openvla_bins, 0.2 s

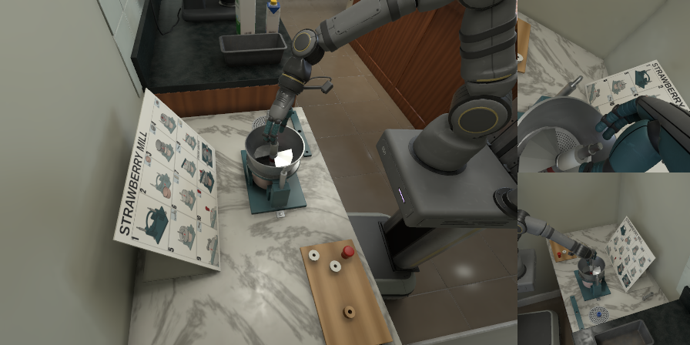R 47 -101 661, -8 61 79, -58 61 -54, 39, tips 12 14 104, 20 65 105, 5 65 106. Base. Camera 666, 3 -60 -80

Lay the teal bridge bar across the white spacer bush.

139 106 128 128 139 141 126 128 128 128 128 128 128 128 128 128 128 128 128
